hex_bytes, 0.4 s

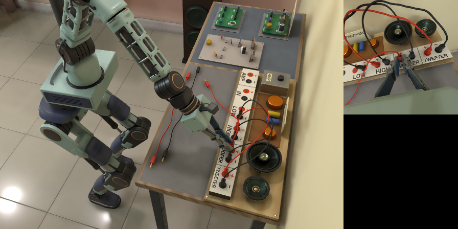R 136 882 600, 62 75 -22, -31 -2 -95, 11. Base. Camera 1801, -4 77 64, 100 5 0

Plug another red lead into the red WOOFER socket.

7CD7FF820800800800FF3800800800
